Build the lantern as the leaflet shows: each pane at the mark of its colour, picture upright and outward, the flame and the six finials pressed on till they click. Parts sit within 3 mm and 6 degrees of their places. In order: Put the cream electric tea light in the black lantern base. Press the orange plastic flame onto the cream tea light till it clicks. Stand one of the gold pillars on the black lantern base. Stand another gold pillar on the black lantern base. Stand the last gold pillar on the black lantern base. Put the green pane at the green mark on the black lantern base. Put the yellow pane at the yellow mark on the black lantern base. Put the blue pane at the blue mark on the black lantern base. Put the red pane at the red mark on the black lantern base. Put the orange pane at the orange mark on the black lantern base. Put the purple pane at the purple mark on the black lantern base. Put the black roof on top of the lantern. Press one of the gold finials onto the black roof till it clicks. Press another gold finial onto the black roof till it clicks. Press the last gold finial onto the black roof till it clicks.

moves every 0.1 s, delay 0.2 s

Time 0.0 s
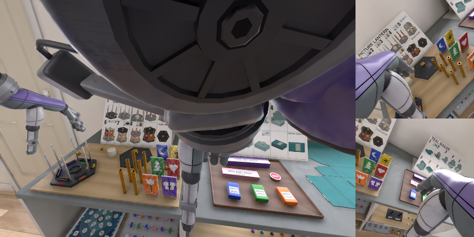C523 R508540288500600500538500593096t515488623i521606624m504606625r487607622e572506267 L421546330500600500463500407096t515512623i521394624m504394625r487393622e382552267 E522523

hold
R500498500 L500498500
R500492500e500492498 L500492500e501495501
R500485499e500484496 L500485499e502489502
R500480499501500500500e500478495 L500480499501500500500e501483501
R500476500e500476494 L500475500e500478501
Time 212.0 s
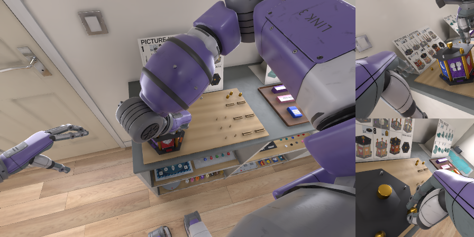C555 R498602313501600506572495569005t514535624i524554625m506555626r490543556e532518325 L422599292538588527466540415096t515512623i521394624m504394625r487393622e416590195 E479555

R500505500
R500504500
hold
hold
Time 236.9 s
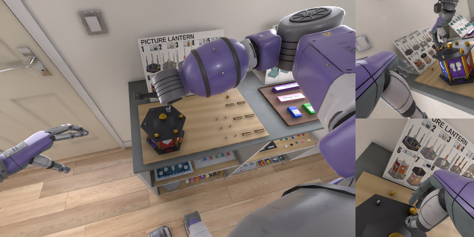C555 R490604341499600501503500600024t515528624i524567626m506567625r490541563e562533324 L422599292538588527466540415096t515512623i521394624m504394625r487393622e416590195 E479555

hold
hold
hold
Rt500505500i500494500m500495500
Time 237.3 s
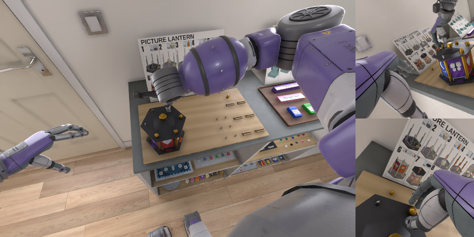C555 R491604341500600500503500600024t515528624i524567626m507566625r490540566e562533324 L422599292538588527466540415096t515512623i521394624m504394625r487393622e416590195 E479555

hold
Rt500505500i500494500m500494500
Rt500505500i500494500m500494500
Rt500505500i500494500m500494500
Rt500505500i500493500m500494500
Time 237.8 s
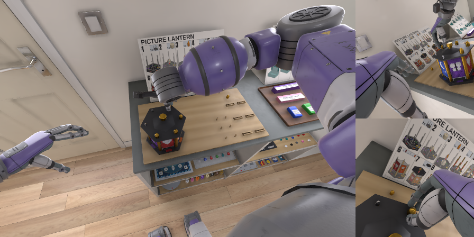C555 R491604341500600500503500600013t515533625i524560626m507561626r490540566e562533324 L422599292538588527466540415096t515512623i521394624m504394625r487393622e416590195 E479555

Rt501504499i500497499m499498499
Rt501511496i499495497m499495497r500500499
Rt502518493i498492496m499492495r500500497
Rt502520492i498491496m500491495
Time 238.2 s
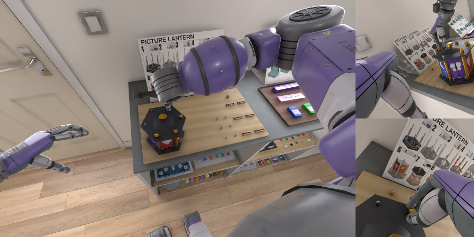C555 R490604341500600500503500600008t515534625i524556626m506557626r490540566e562533324 L422599292538588527466540415096t515512623i521394624m504394625r487393622e416590195 E479555

Rt502519493r500500497
Rr500500497
R500502501i497491497
Rm499490496r500500497
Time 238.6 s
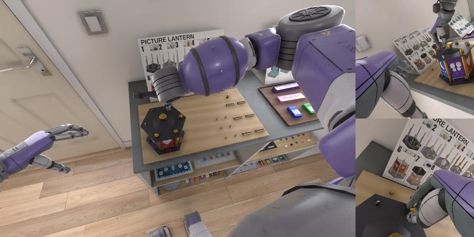C555 R491604341500600500503500600005t515536624i525556625m507557625r490540562e562533324 L422599292538588527466540415096t515512623i521394624m504394625r487393622e416590195 E479555

R500503500
Rm499491496r500501497
hold
hold
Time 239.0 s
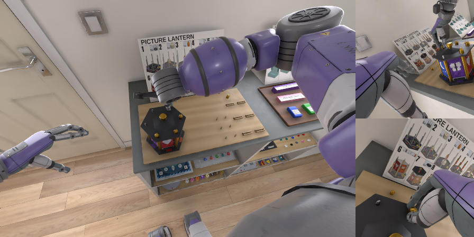C555 R490604341500600500503500600005t515536624i524556626m506557625r490541558e562533324 L422599292538588527466540415096t515512623i521394624m504394625r487393622e416590195 E479555

Rt501509497i499495498m500495498
Rt501500500i501500500m501500500r500499501
Rt500499500i500501500m500501500
R501501500t500499500i500502500m500502500
Rt500499500i499503500m500502500
Rt500498500i499503500m500503500
Rt500492500i500510500m500508500r500500503
Rt500493500i500508500r500500505
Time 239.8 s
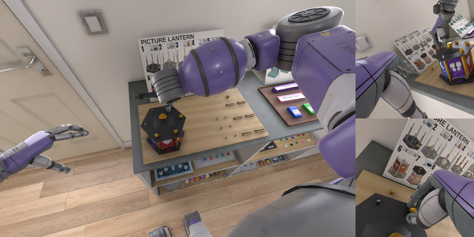C555 R491605341500600500503500600011t515533624i524559626m507559625r490540558e562533324 L422599292538588527466540415096t515512623i521394624m504394625r487393622e416590195 E479555

Rt500496500i500505500r500500506
Rt500499500r500500505
hold
hold
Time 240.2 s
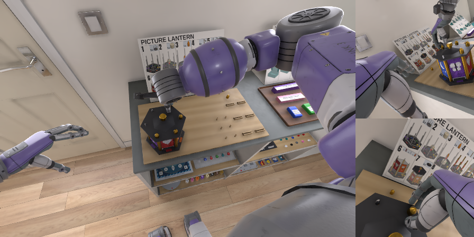C555 R491605341500600500503500600025t515527624i524567626m507566625r490540563e562533324 L422599292538588527466540415096t515512623i521394624m504394625r487393622e416590195 E479555

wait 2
R500499500
R500498500
R500492500
R500481500
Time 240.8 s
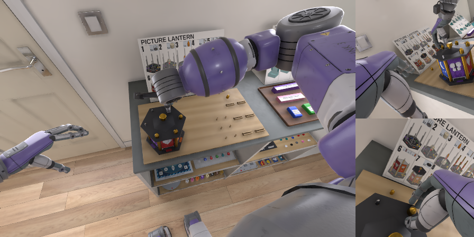C555 R491604341500600500503500600025t515527624i523567626m507567625r490540566e562533324 L422599292538588527466540415096t515512623i521394624m504394625r487393622e416590195 E479555

R504478503
R511484506
R522496512
R533507519
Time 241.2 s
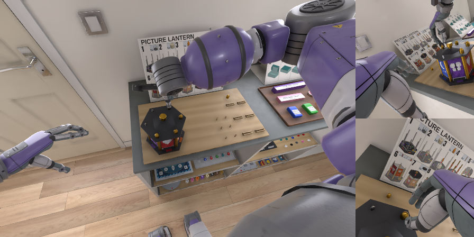C555 R493597342500600500503500600025t515527624i523567626m507567625r490540566e566529323 L422599292538588527466541415096t515512623i521394624m504394625r487393622e416590195 E479555

R540515523e535500487
R543518524
R543518525
R543517524
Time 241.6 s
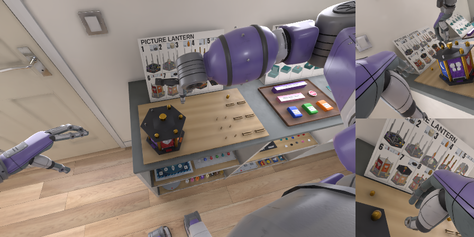C555 R509602352500600500503500600025t515527624i523567626m507567625r490540566e580529317 L422599292538588527466540415096t515512623i521394624m504394625r487393622e416590194 E479555

R544518524
R543518524
R542517524
R543518524
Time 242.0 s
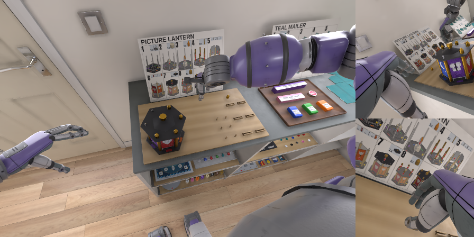C555 R526609361500600500503500600025t515527624i523567626m507567625r490540566e590530312 L422599292538588527466541415096t515512623i521394624m504394625r487393622e416590194 E479555

R544518525e511500491
R542517524
R543517525
R543517524
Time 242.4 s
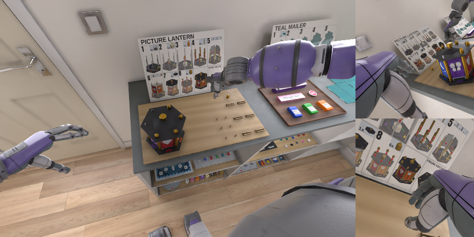C555 R545616372500600499503501600025t515527624i523567626m507567625r490540566e596531307 L422599292538588527466540415096t515512623i521394624m504394625r487393622e416590194 E479555

R540516523
R533513519
R523510513
R513509507
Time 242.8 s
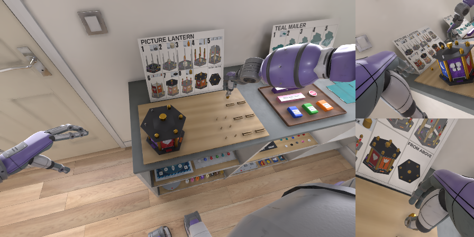C555 R563624382500600499503501600025t515527624i523567626m507567625r490540566e597533305 L422599292538588527466540415096t515512623i521394624m504394625r487393622e416590194 E479555

R504509503
R501511500
R500509500
hold
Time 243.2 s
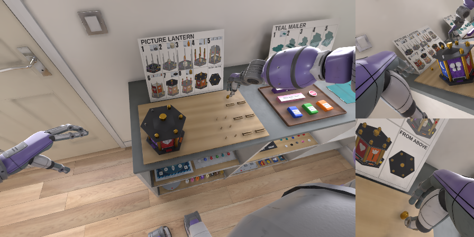C555 R568629385500600500503500600025t515527624i523567626m507567625r490540566e595536307 L422599292538588527466540415096t515512623i521394624m504394625r487393622e416590194 E479555

hold
hold
R499507501
R499514502
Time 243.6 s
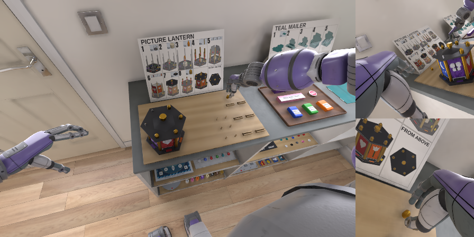C555 R568630385500600500503500600025t515527624i523567626m507567625r490540566e595537307 L422599292538588527466540415096t515512623i521394624m504394625r487393622e416590194 E479555

R499514501
R499510500
R500506500
hold
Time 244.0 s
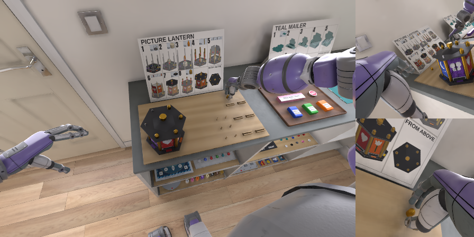C555 R567635385500600500503500600025t515527624i523567626m507567625r490540566e592540308 L422599292538588527466540415096t515512623i521394624m504394625r487393622e416590194 E479555

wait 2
Rt500506500i500494500m500495500
hold
Ri500494500m500494500
Rt500505500i500494500m500494500
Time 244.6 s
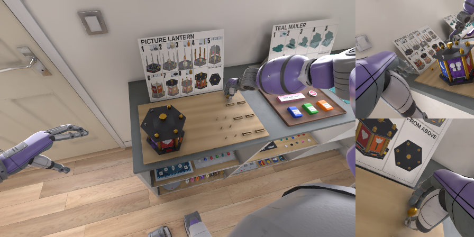C555 R567636385500600500503500600020t515529625i523564626m507565626r490540566e592540308 L422599292538588527466540415096t515512623i521394624m504394625r487393622e416590194 E479555

Rt500504500i500494500m500494500
Rt500504500i500493500m500494500
Rt500502499i500498499m500498499
Rt500508497i499496498m499497498
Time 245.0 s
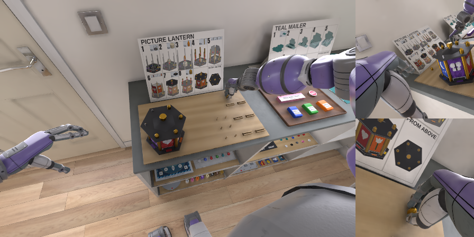C555 R567636385500600500503500600010t515534625i524558626m507559626r490540566e592540308 L422599292538588527466540415096t515512623i521394624m504394625r487393622e416590194 E479555

Rt501515495i499495497m499495496r500500497
Rt502517494i499493497m499493496
Ri499492497m500493497r500500497
Ri498492497r500500497
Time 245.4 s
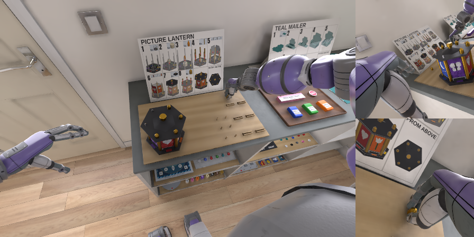C555 R567636385500600500503500600006t515536624i524556625m506557625r490540564e592540308 L422599292538588527466540415096t515512623i521394624m504394625r487393622e416590194 E479555

hold
Rm499492496r500500497
hold
R500492500r500501497e502493500
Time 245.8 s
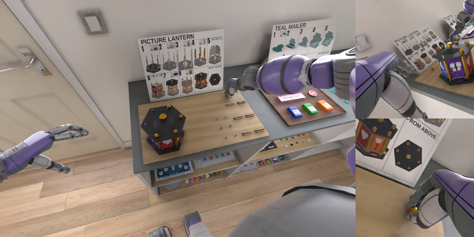C555 R567636385500600500503500600005t515537624i524556625m506558625r490540561e592540308 L422599292538588527466540415096t515512623i521394624m504394625r487393622e416590194 E479555

R500479500e507486497
R495473497e510485494
R486477492500500500500m500493497r500501498e509488494
R475482487
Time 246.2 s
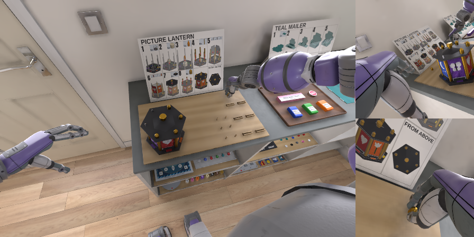C555 R567630386500600500503500600005t515537624i524556625m505557625r490541557e595536307 L422599292538588527466541415096t515512623i521394624m504394625r487393622e416590195 E479555

R463482481501500501500
R457482478
R456483477
R454483476500500500500
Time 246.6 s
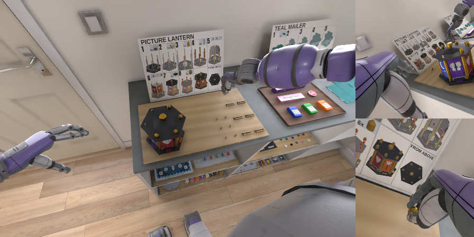C555 R554621379499600501503499600005t515537624i524556625m505557625r490542556e597533306 L422599292538588527466540415096t515512623i521394624m504394625r487393622e416590195 E479555

R455483477e489495510
R455483477500500501500e486495512
R454482476e483497513
R455482476501499500500e479498515
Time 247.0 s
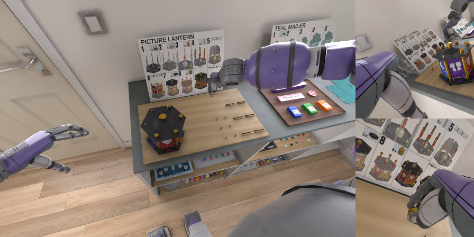C555 R534613368499600502503498600005t515537624i524556625m505557625r490542556e592532310 L422599292538588527466540415096t515512623i521394624m504394625r487393622e416590195 E479555

R454482477
R454483476500500500500
R455482477
R454482476500500501500
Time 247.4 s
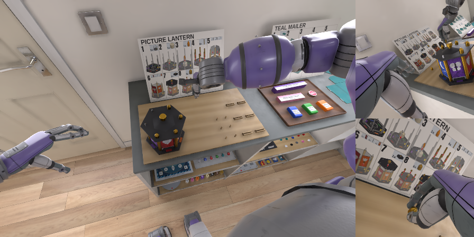C555 R516606359498600504502496600005t515537624i524556625m505557625r490542556e585531315 L422599292538588527466540415096t515512623i521394624m504394625r487393622e416590194 E479555

R455483477
R455483477501500500500e458494514
R454482476t502513496i498491497r500501500
R458484478
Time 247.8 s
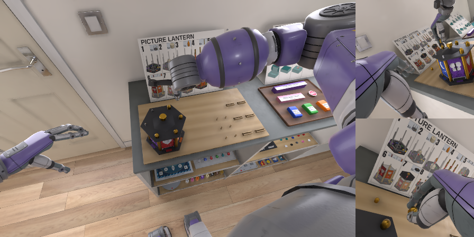C555 R494597347497600504503496600005t515537624i524556625m505557625r490542556e565529323 L422599292538588527466540415096t515512623i521394624m504394625r487393622e416590195 E479555

R464487481
R474497486500499501500
R486514493
R495524497500500500500
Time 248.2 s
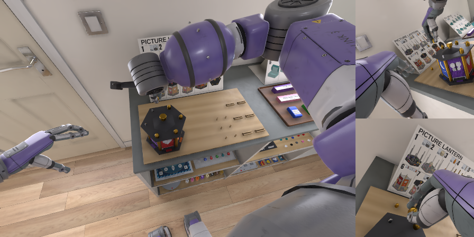C555 R477591338497600505503495600005t515536624i524556625m505557625r490543556e549529326 L422599292538588527466540415096t515512623i521394624m504394625r487393622e416590195 E479555

R499521500
R500513500
R500506500
hold
